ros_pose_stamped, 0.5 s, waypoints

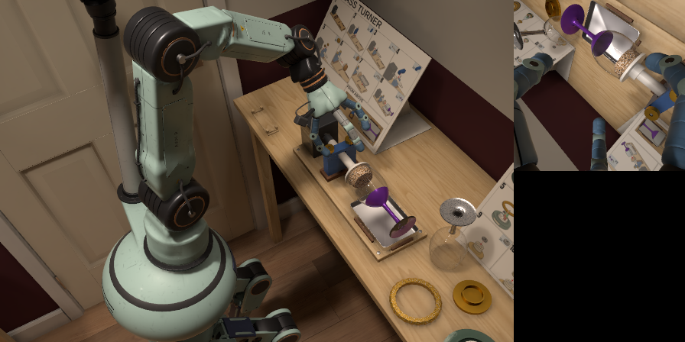R 377 -51 212, 22 -57 -79, 15 82 -55, 110, tips 0 -63 147, 55 31 147, -55 31 147. Base. Camera -72 -762 1101, 19 63 -75, 90 -42 -13
pose: {position: {x: 0.3768, y: -0.0510, z: 0.2120}, orientation: {x: 0.037, y: 0.946, z: -0.297, w: 0.126}}
gripper: {position: 0.1102}
thumb: {thumb_x: 0.0000, thumb_y: -0.0633, thumb_z: 0.1467}
index: {index_x: 0.0549, index_y: 0.0312, index_z: 0.1468}
middle: {middle_x: -0.0546, middle_y: 0.0313, middle_z: 0.1466}
base: {forward: 0.0000, left: 0.0000, turn_left: 0.000}

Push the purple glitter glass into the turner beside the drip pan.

pose: {position: {x: 0.3768, y: -0.0500, z: 0.2139}, orientation: {x: 0.038, y: 0.946, z: -0.298, w: 0.124}}
index: {index_x: 0.0551, index_y: 0.0315, index_z: 0.1468}
middle: {middle_x: -0.0542, middle_y: 0.0312, middle_z: 0.1466}
base: {forward: -0.0007, left: 0.0002, turn_left: 0.000}
